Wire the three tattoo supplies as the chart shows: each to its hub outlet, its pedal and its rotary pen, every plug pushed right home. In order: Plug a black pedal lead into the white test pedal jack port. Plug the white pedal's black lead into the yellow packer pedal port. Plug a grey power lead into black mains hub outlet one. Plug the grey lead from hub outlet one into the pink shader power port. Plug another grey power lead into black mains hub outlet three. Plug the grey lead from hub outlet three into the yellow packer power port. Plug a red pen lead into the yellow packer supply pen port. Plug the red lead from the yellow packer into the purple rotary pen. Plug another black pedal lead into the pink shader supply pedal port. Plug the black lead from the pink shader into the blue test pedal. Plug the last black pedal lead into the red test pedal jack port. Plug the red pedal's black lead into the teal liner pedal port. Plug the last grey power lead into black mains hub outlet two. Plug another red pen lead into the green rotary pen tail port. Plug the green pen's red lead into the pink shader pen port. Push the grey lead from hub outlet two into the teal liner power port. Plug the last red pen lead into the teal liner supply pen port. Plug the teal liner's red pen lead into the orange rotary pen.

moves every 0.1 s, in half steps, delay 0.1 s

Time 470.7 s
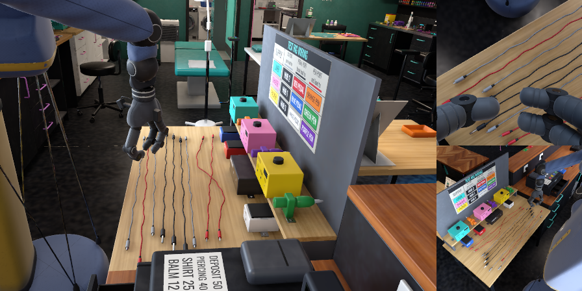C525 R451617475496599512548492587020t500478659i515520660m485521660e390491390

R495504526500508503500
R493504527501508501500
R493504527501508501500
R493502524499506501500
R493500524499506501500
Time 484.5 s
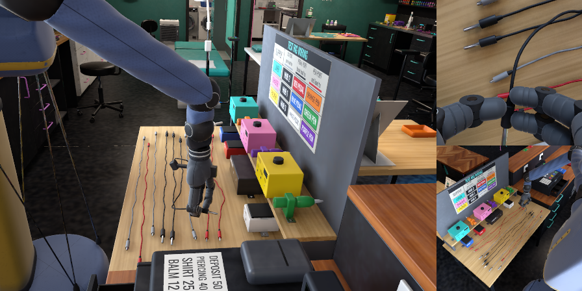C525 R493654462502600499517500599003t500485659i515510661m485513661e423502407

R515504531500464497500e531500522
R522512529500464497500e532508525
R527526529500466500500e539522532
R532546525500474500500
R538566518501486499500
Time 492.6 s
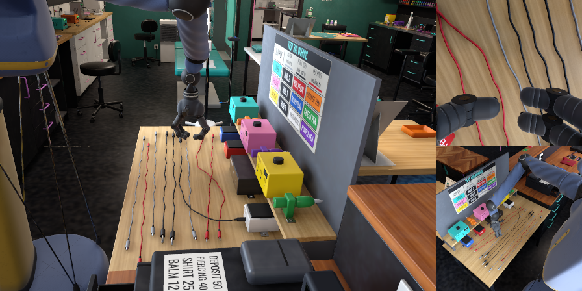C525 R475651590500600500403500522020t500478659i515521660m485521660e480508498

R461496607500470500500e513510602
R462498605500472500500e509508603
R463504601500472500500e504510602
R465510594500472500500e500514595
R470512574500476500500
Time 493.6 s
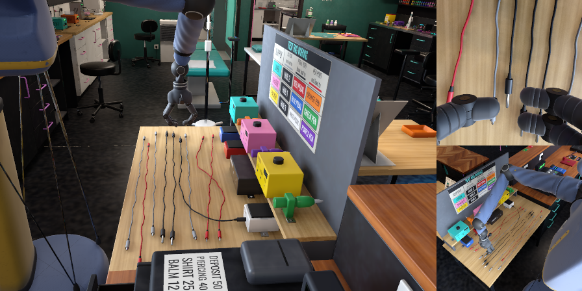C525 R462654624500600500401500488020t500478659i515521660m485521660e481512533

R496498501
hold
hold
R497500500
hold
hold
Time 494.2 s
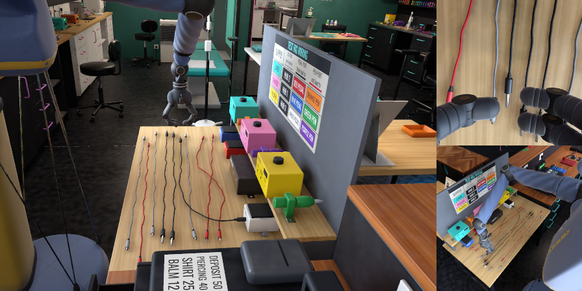C525 R462655624500600500401500488020t500478659i515521660m485521660e481512533

hold
R497514500t500501499i500499499m500499500
R497532497500500497500t500503498i500497499m500498499
R498554493501502496500t500501500i500499500m500499500
R500564492501502493500t500502499i500498499m500499499e493542502
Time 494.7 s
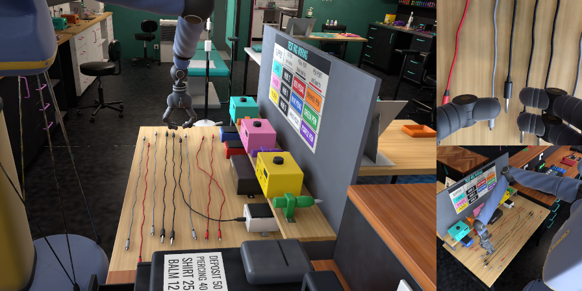C525 R462664623502600500401502489017t500480658i515519660m485519659e481517533

R497564492t500499501i500501501m500500501e493538504
R500552497
R497540497i500501501
R499526499
R497512500
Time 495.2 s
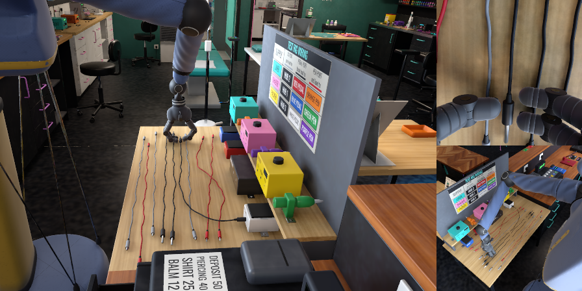C525 R462675622503600500401503489018t500479658i515520660m485519660e479525535

hold
hold
hold
hold
R499498501
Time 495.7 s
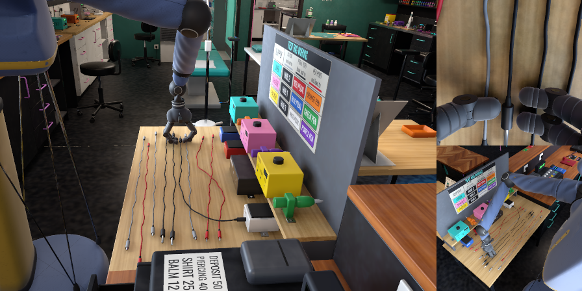C525 R462676622504600501401504489018t500479658i515520660m485519660e479526535

hold
R499498501
hold
hold
Rt500504500i500496500m500496500
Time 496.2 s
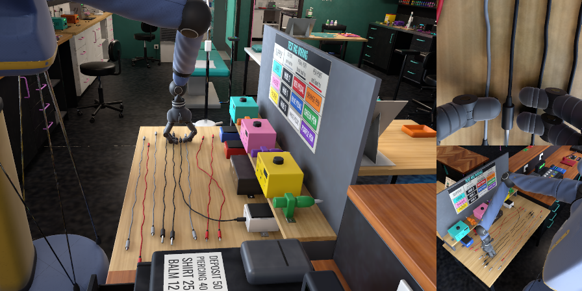C525 R462676622504600501401504489018t500479658i515520660m485519660e479526535

Rt500505500i500495500m500495500
Rt500505500i500495500m500495500
Rt500504500i500495500m500495500
Rt500498500i500495500m500499500
Ri500495500
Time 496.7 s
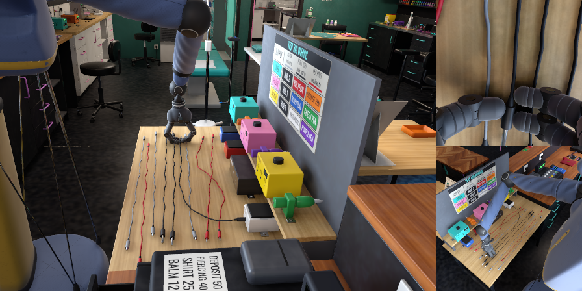C525 R462675622504600501401504489007t500484659i515513660m485514661e479526535

Ri500495500
Ri500495500
Ri500494500
Rt500503499i500498499m500497499
Rt500508497i500496497m500494497
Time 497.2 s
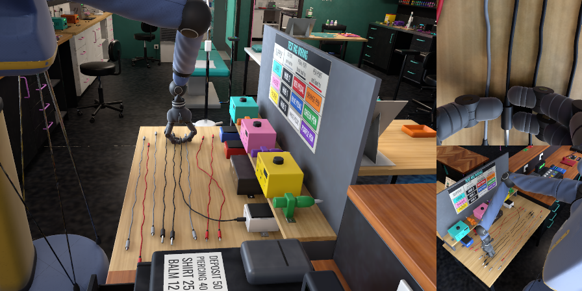C525 R462676622504600501401504489007t500481659i515507661m485514660e479526535

Rt500512495i500493495m500491496
R499496501
R499488501t500507496i500494496m500494497
R499476499501502499500t500505498i500496498m500495498
R501456487500508500500t500503499i500497499m500497499
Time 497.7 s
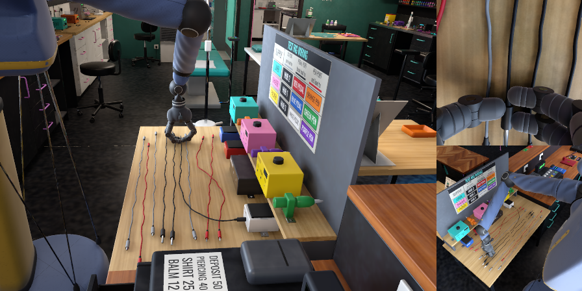C525 R463673622504600501401504489003t500484658i515507660m485512660e479524534

R505440474500514500500m500497499
R511422463500520500500e511454449
R513412452500526500500t500504498i500496498e510446435
R517414442500530503500e507444426
R520420433500532503500
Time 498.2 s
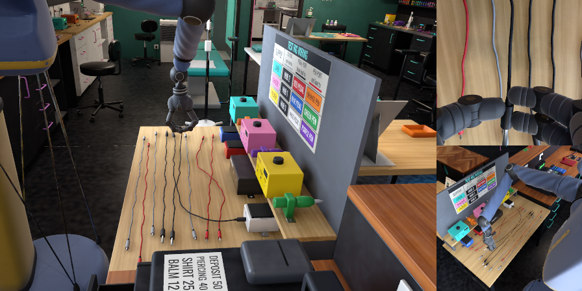C525 R466654610504600501401504509003t500484659i515508661m485513660e482512519

R524432423500532503500
R527448412499532501500
R530466403499532501500
R531478402500530500500e481482396
R532486400500530500500e477484397
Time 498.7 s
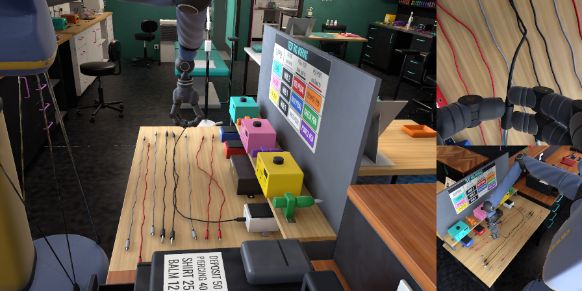C525 R474642587503600501408503538003t500484659i515508661m485513660e479504491

R532488400501530501500e472488397
R531492399501528501500
R531490399500528500500
R530490401499530501500
R530490401500530500500e459492413
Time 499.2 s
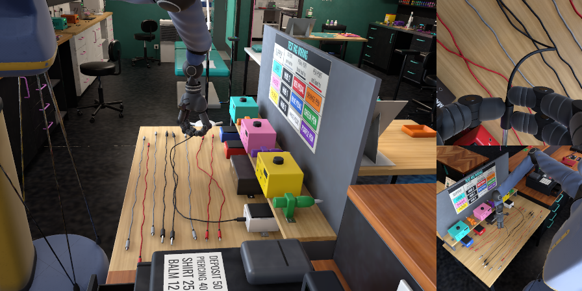C525 R484639556502600501423501564003t500484659i515508661m485513660e470501464

R531490399500528500500e456488413
R532488400500528500500e453494416
R532490400500530500500e452496420
R531490399500530500500e451496424
R531488399500530500500e449498429
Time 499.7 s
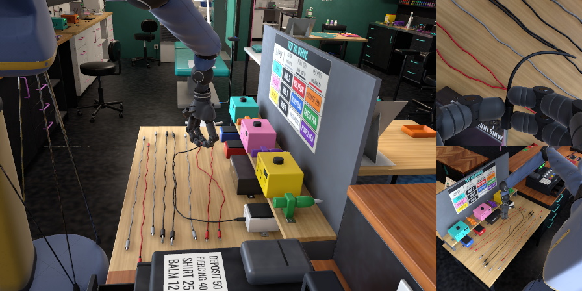C525 R493637532503600501441501581003t500484659i515508661m485513660e458499442

R530490401501528499500e449496434
R532488400500530497500
R531490399499530499500
R531488399500528500500
R532490400501528499500
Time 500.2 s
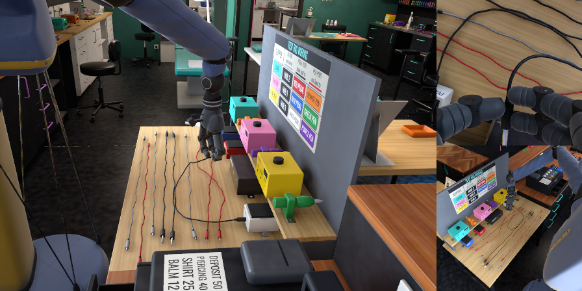C525 R503635501503600501467500595003t500484659i515508661m485513660e444498425

R535492403500530497500
R540498413500526500500e476498476
R554518444500518500500e509500508
R569532478499510499500
R561530500
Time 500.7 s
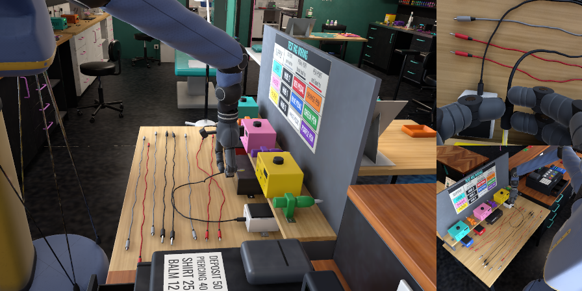C525 R516639486503600501484499599003t500484659i515508661m485513660e442498423

R545518508
R523506505
hold
hold
hold
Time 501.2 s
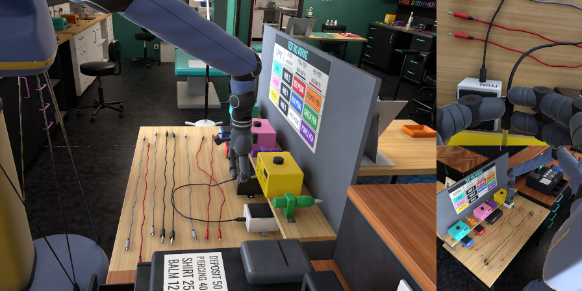C525 R522642486504600501484500599003t500484659i515508661m485513660e445500426

hold
hold
hold
R497496503
hold
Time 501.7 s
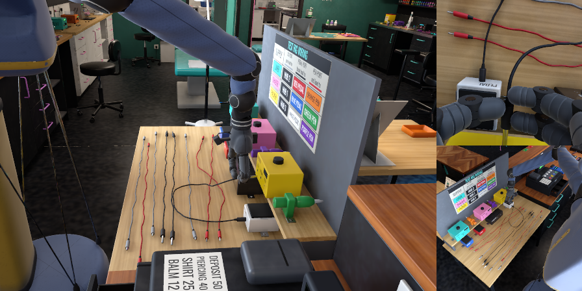C525 R522642487504600500484500599003t500484659i515508661m485513660e446500427

hold
hold
R501496501500500503500
R503498503500502506500
R503498503500502506500
R501498501499502507500
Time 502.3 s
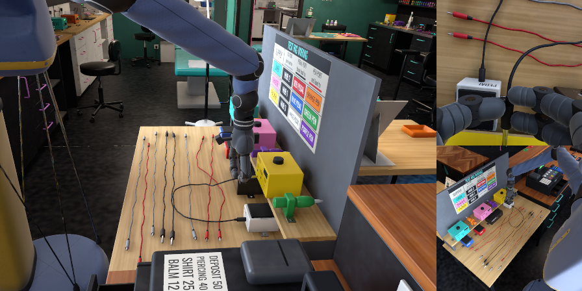C525 R523642487501600501485499599003t500484659i515508661m485513660e447500429

R503496500499502507500
R501496501499502504500
R500496500499502504500
hold
R497496503500500500500
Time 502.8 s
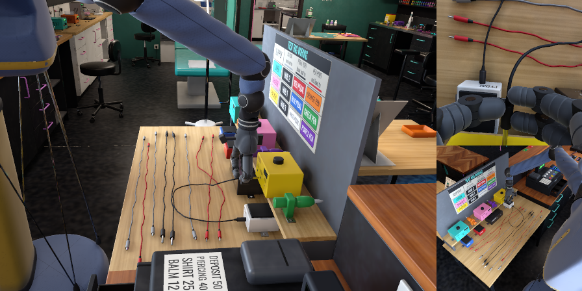C525 R524642486496600500487499599003t500484659i515508661m485513660e450500432

hold
hold
hold
R499496501499500501500
R503496500
R507496501
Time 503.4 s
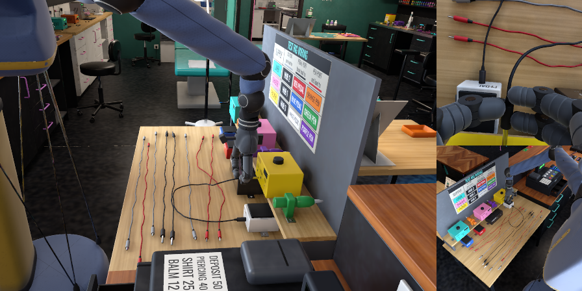C525 R524642487496600500487500599003t500484659i515508661m485513660e450500432

R507496501
R507496501
R509496503
R507496504
R507496504
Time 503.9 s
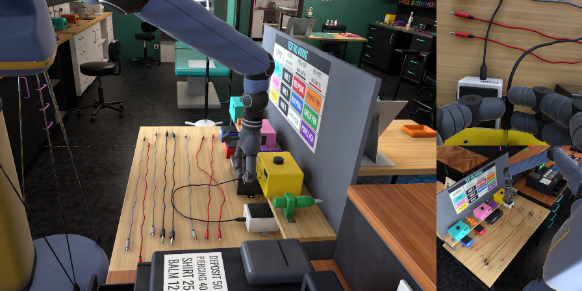C525 R527642487496600500487500599003t500484659i515508661m485513660e452501434

R507496501
R509496503
R510494504
R511494503t500505498m500496498
R511496503
